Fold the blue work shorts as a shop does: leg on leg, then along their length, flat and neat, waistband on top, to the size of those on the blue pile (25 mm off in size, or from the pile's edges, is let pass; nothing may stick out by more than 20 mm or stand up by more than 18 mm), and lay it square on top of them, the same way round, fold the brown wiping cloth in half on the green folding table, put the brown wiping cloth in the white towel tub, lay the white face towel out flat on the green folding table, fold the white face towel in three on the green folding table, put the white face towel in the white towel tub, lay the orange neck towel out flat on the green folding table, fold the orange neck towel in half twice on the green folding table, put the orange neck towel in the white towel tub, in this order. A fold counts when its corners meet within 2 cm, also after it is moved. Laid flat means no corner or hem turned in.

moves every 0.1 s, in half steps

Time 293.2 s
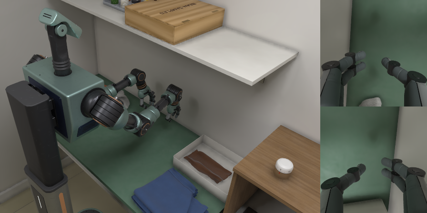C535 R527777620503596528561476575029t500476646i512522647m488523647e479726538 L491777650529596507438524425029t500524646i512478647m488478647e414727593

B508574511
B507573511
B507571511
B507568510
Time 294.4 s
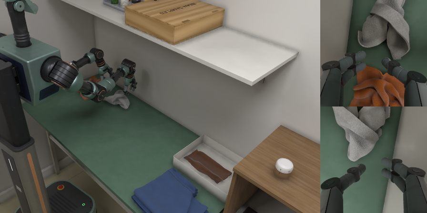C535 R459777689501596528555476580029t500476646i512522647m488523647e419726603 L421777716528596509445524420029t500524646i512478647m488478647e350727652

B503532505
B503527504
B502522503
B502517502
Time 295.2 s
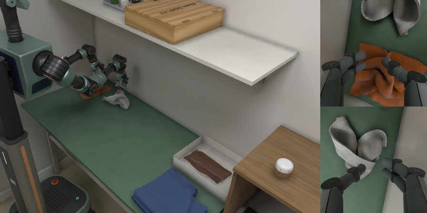C535 R446777702500596528553476581029t500476646i512522647m488523647e407726615 L408777727528596510446524419029t500524646i512478647m488478647e337727663

hold
hold
hold
hold
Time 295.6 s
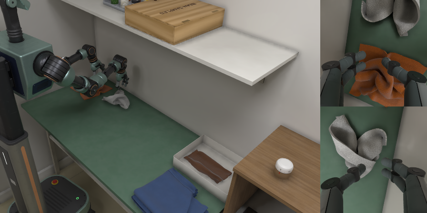C535 R447777701500596528553476581029t500476646i512522647m488523647e408726615 L408777727528596510446524419029t500524646i512478647m488478647e337727663

hold
hold
R498498496502500500500t500502500i500499500m500498500
R494500496504498502500t500505499i500496499m500496499
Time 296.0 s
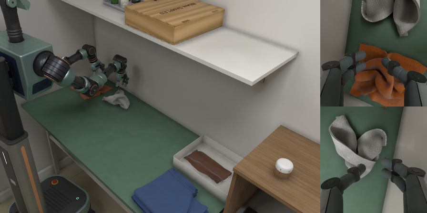C535 R447777701500596529553475581028t500477646i512522647m488522647e407726614 L408777727528596510446524419029t500524646i512478647m488478647e337727663

R492502494508498504500t500502499i500498499m500498499
R490502492510498504500t500506498i500495499m500495499
R488502490512498506500t500501500i500499500m500499500
R488502490514496506500t500507498i500496499m500495499
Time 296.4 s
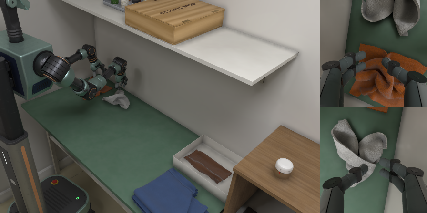C535 R445778700497593535553472580019t500482644i512518646m488518646e406730611 L408777727528596510446524419029t500524646i512478647m488478647e337727663

R488504490514496506500t500498501i500502501m500501501
R488504490514498506500t500504499i500497499m500497499
R488504490514498506500t500497502i500501501m500502501
R486502492514496506500
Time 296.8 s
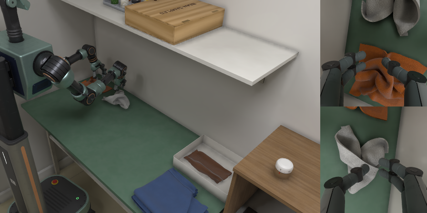C535 R442779698491589545553466578016t500484644i512517646m488517646e405735605 L408777727528596510446524419029t500524646i512478647m488478647e337727663

R488502492512496506500
R490502492510498506500t500498500
R492500494508498504500
R494500496506498502500
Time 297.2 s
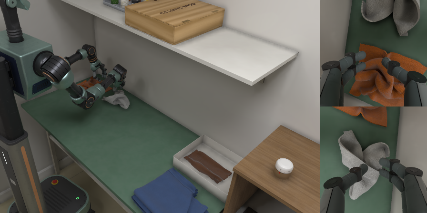C535 R440779698487585551553462576021t500481646i512518646m488518647e404738601 L408777727528596510446524419029t500524646i512478647m488478647e337727663

R496500496
hold
hold
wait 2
B501501500
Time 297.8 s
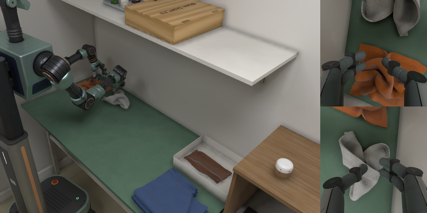C535 R440780697486584552552461576021t500480645i512518646m488519647e404738600 L408777727528596510446524419029t500524646i512478647m488478647e337727663

B508506498
R498498500 B520515496
R498500506500500500500 B531523494
R498504512 B535525493
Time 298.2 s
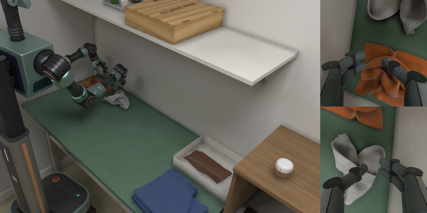C535 R441779704487584553553461575021t500480645i512518646m488519647e404738609 L410776734528595510445525420029t500524646i512478647m488478647e338727672

B532523494
B521515496
hold
hold
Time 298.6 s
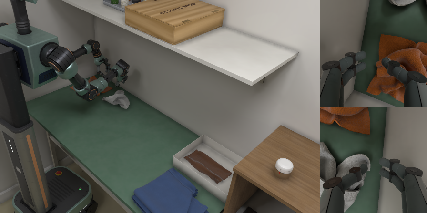C535 R443781718488584552554462575021t500480645i512518646m488519647e404738619 L411778749528596508444523420029t500524646i512478647m488478647e339728684

hold
hold
hold
hold
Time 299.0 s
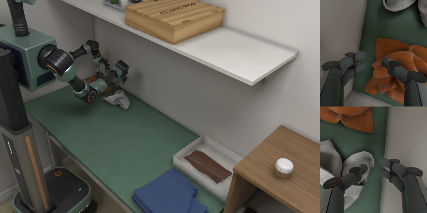C535 R442779714488584553554461574021t500480645i512518646m488519647e405738618 L411776744528596510444524421029t500524646i512478647m488478647e339727683

hold
hold
hold
hold
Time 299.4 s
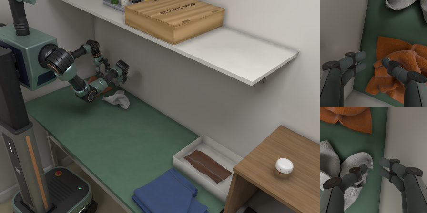C535 R443780715488584553554461574021t500480645i512518646m488519647e404738619 L411777746528596509444524421029t500524646i512478647m488478647e339727683

R500502502
R502506506
R502510506498502500500
R502514508498502498500
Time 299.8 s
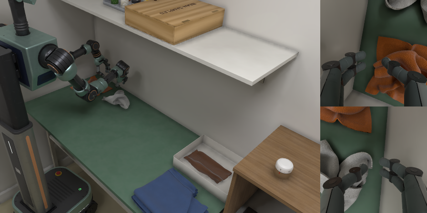C535 R443781716488584552555462574021t500480645i512518646m488519647e405738619 L411777746528596509444524421029t500524646i512478647m488478647e339727683

R502516508498502498500
R502518508496502498500
R502522510496502498500
R502522510496502498500
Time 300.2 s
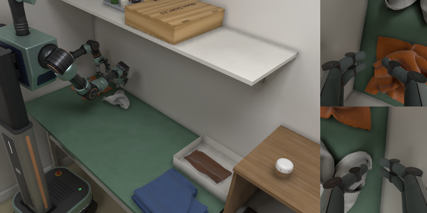C535 R444786718490586550555463575021t500480645i512518646m488519647e406736622 L411777746528596509444524421029t500524646i512478647m488478647e339727683

R502522508
R500522506498502498500
R500522504498504498500
R498520504
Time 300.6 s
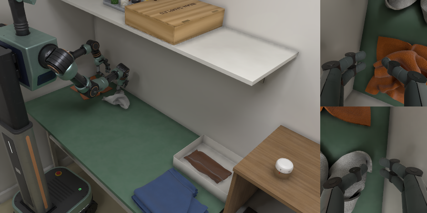C535 R444791720491587549556464574021t500480645i512518646m488519647e407734624 L411777746528596509444524421029t500524646i512478647m488478647e339727683

R498522504
R498524504
R498522502
R498516502
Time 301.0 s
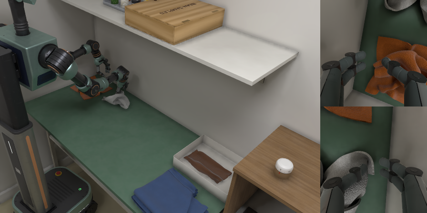C535 R444797722492587549556464574021t500480645i512518646m488519647e408733626 L411777746528596509444524421029t500524646i512478647m488478647e339727683

R498512500
R498508500
hold
hold
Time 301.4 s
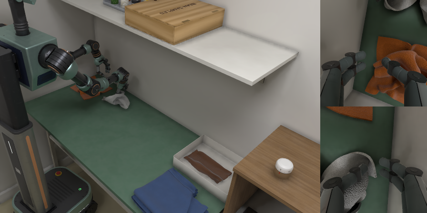C535 R444799722492587549556464574021t500480645i512518646m488519647e408732626 L411777746528596509444524421029t500524646i512478647m488478647e339727683

hold
hold
hold
R496498498
hold
Rt500500501
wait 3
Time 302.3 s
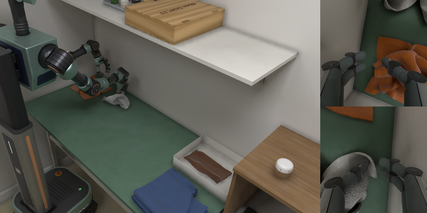C535 R444799722492587549556464574021t500480646i512518646m488519647e408732626 L411777746528596509444524421029t500524646i512478647m488478647e339727683

R498498498498500500500t500506500i500495500m500495500
R498500498494502498500
R498502498494502498500t500506499i500495500m500495500
R496502496496502498500t500506499i500495500m500495500
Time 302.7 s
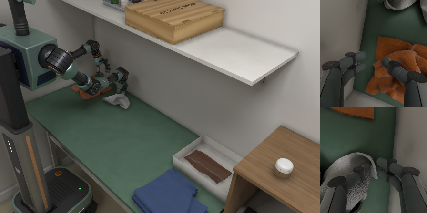C535 R444800722493589546557466575010t500487646i512514647m488514647e408731627 L411777746528596509444524421029t500524646i512478647m488478647e339727683

R496500496496502498500t500506500i500495500m500495500
R496500496496500498500i500495500m500495500
R498498498496500500500t500505500i500495500m500495500
Rt500506500i500495500m500494500
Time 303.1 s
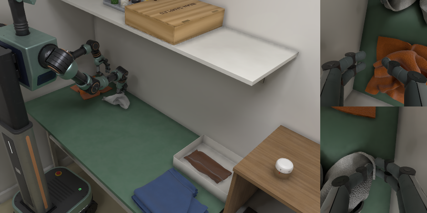C535 R443800721494590543557468576001t500491646i512509647m488509647e408731628 L411777746528596509444524421029t500524646i512478647m488478647e339727683

Ri500494500m500494500
Rt500502499i500493499m500493499
Ri500491498m500491498
Rt500509496i500493497m500493497
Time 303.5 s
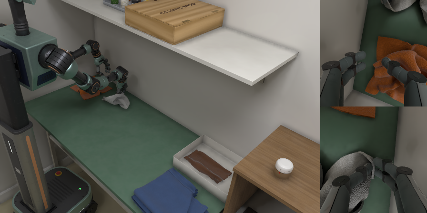C535 R443800721494590543557468576000t500490647i512507648m488507648e408730628 L411777746528596509444524421029t500524646i512478647m488478647e339727683

Rt500517493i500489495m500489495
Rt500524489i500485492m500484492
Rt500525487i500483491m500482491
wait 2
R498494496
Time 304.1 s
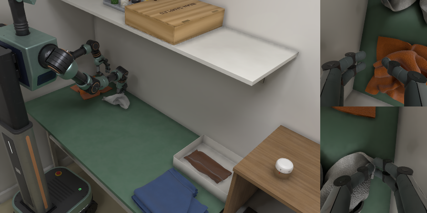C535 R443800721494590543557468576000t500493647i512507648m488507648e408731628 L411777746528596509444524421029t500524646i512478647m488478647e339727683

R498488494502500500500
R496482490
R494478488
R492472486502500502500
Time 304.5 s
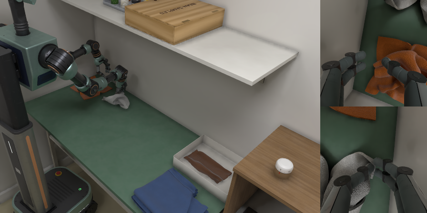C535 R443797720493590544557467575000t500493647i512507648m488506648e406733626 L411777746528596509444524421029t500524646i512478647m488478647e339727683

R494470486
R494468484500498502500
R494468484500498502500
R494472486
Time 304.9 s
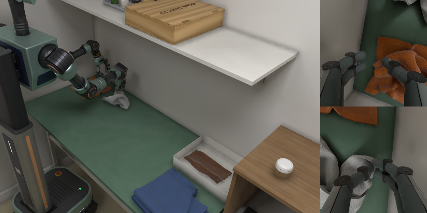C535 R442790716492589544557468576000t500493647i512507648m488506648e404736623 L411777746528596509444524421029t500524646i512478647m488478647e339727683

R494476488502500502500
R494480492
R496486494
R498492496
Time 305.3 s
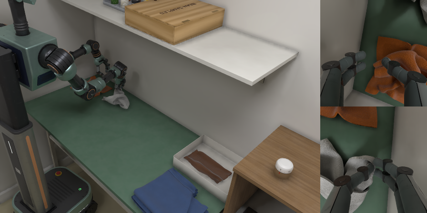C535 R441787715491589545557467575000t500493647i512507648m488506648e402737622 L411777746528596509444524421029t500524646i512478647m488478647e339727683

hold
hold
R498494498 L498494498
R498484498e504486502 L498486498e502484504
R498472498e504470502 L498472498e502470504
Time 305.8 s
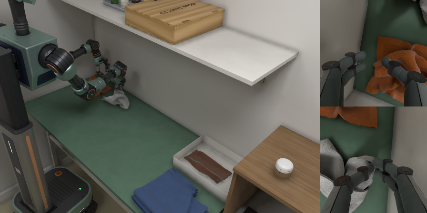C535 R441786715491589545557468575000t500493647i512507648m488506648e402736621 L411776746528596509444524421029t500524646i512478647m488478647e339726683

R498460498e504460504 L498460498e502458504
R498452498e504456504 L498452498e502454504
R498444498e504454504 L498444498e502452504
R498448498e504454504 L498448498e502454504
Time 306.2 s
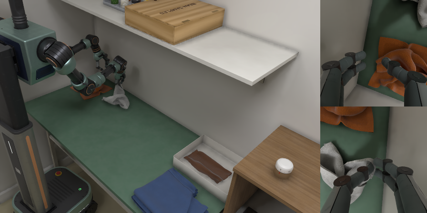C535 R441777715491589545557467575000t500493647i512507648m488506648e402727621 L411767746528596509444524421029t500524646i512478647m488478647e339717683

R498456498e504456504 L498456498e502454504
R500458500e504456504 L498458498e502456504
R500456500e504456504 L498456498e502456504
R498458498e504456502 L498456498e502456504
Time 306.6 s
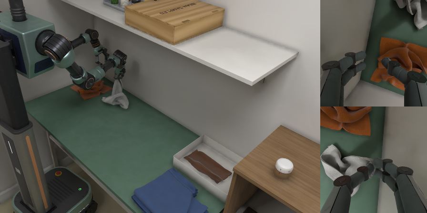C535 R441766715491589545557467575000t500493647i512507648m488506648e402718622 L411756746528596509444524421029t500524646i512478647m488478647e339708683

R498460496e504458502 L498460498e502456504
R498460498e504458502 L498462498e502456504
R498458498e504456502 L498460498e502456504
R498458498e504456504 L498458498e502454504
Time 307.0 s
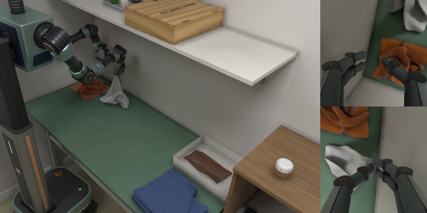C535 R441757715491589545557467575000t500493647i512507648m488506648e402709622 L411747746528596509444524421029t500524646i512478647m488478647e339699683

R498456498e504456502 L498456498e502456504
R498460498e504456502 L498460498e500456504
R498470498e504458502 L498470498e500458504
R498486498e504474502 L498486498e500474504
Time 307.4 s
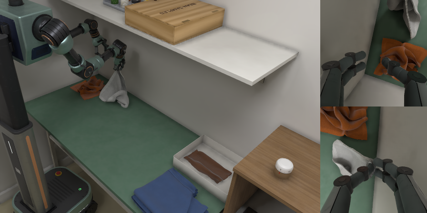C535 R441750715491589545557467575000t500493647i512507648m488506648e402700621 L411740746528596509444524421029t500524646i512478647m488478647e339690683

hold
hold
hold
hold
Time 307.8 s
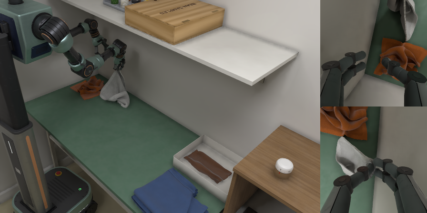C535 R441750715491589545557468575000t500493647i512507648m488506648e402699621 L411740746528596509444524421029t500524646i512478647m488478647e339690683

hold
hold
hold
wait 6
B497495499
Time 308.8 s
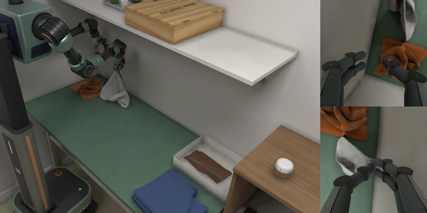C535 R441749715491589545557467575000t500493647i512507648m488506648e402699621 L411739746528596509444524421029t500524646i512478647m488478647e339690683

B492487497
B487479495
B482471493
B478463491
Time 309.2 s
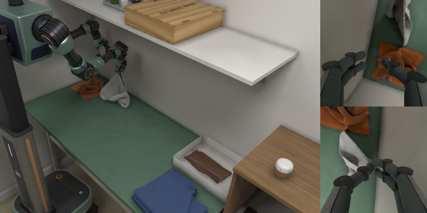C535 R445750705492589545558468575000t500493647i512507648m488506648e406700611 L416740737528595509443524421029t500524646i512478647m488478647e344690674

B473456489
B470452489
B467447487
B466445487
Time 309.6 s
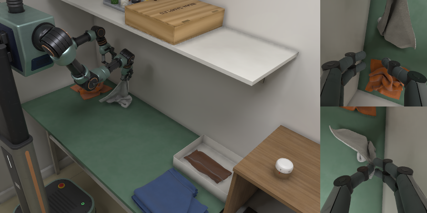C535 R456749682493589545560467573000t500493647i512507648m488506648e415700586 L428739714528596508441524423029t500524646i512478647m488478647e355690651

B465443486
B465443486
B465443486
Rt500522488 B465444486
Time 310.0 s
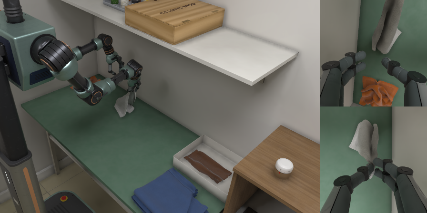C535 R472749644495589546564467570000t500493646i512507648m488506648e425699555 L445739678529596507437524426029t500524646i512478647m488478647e368690622

B467447487
B471453488
B474458489
B478464491
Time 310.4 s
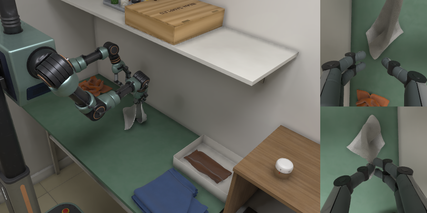C535 R483749615497589546566467567000t500493646i512507648m488506648e432699528 L457739649529596506434524429029t500524646i512478647m488478647e377690597

B482470493
B486478495
B492487497
hold
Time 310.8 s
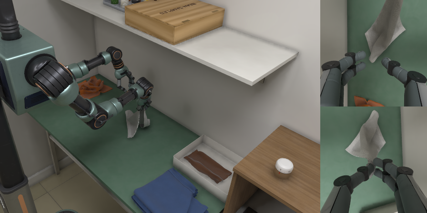C535 R487749601498589546568467566000t500493646i512507648m488506648e435699515 L463739636529596506433524430029t500524646i512478647m488478647e382689585

hold
hold
hold
hold
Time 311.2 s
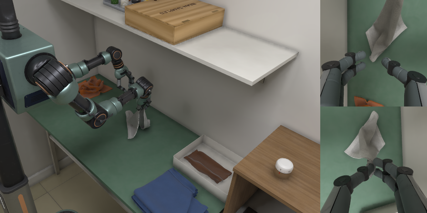C535 R487750603498589546567468566000t500493646i512507648m488506648e435699515 L462740638529596505433524429029t500524646i512478647m488478647e382689586

hold
hold
hold
hold
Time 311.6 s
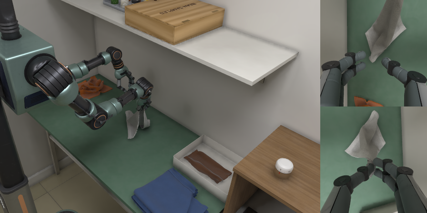C535 R487749602498589546568467566000t500493646i512507648m488506648e435699515 L462739636529596505433524430029t500524646i512478647m488478647e382690585

hold
hold
hold
hold
